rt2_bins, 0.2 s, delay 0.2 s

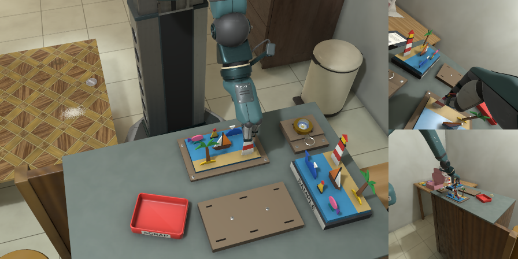R 629 -32 1020, 4 8 -100, 98 -20 3, 0, tips 15 36 124, 17 50 125, 6 44 70. Base. Camera 1121 -341 1717, -60 22 -77, 34 94 0

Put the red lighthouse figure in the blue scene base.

0 129 128 129 128 128 128 255 128 128 128 128 128 128 128 128 128 128 128 128
